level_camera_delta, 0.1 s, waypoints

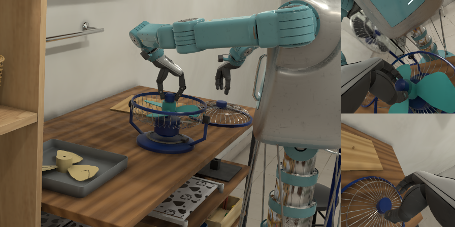R 255 522 2202, 0 100 0, -29 0 96, 60, tips 15 9 124, 21 84 125, 4 84 125. L 39 472 1824, -1 100 0, -98 -1 -18, 29, tips 15 -24 124, 22 -68 126, 4 -66 126. Base. Camera 642, 2 28 96, 100 -9 0

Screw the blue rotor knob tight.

R500500500499498500501t500499500i500500500m500500500 L500500499500439500506t500503500i500496500m500496500 B500500500
